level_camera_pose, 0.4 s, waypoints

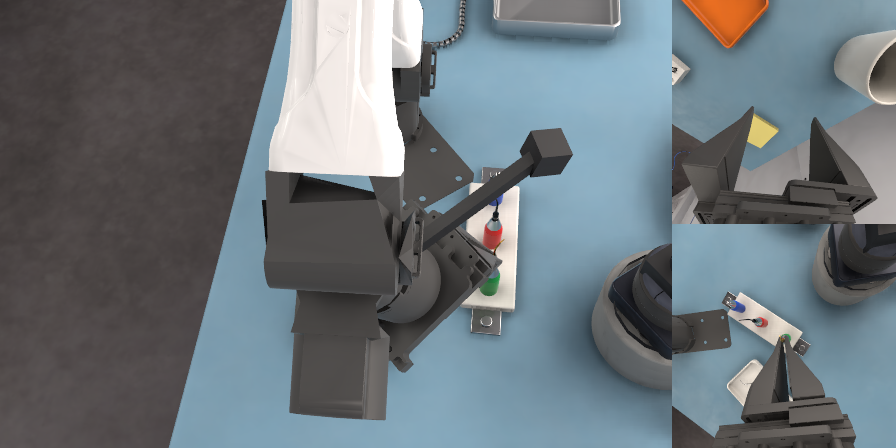R 79 562 330, 42 86 29, 56 0 -83, 4. L 27 511 -167, 4 100 0, 52 -2 -85, 75. Camera 1470, -6 83 55, 100 7 0
R520641332542586529556500417004 L507628208504600500552498415075

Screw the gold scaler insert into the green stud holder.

R520641333550587495492500400000
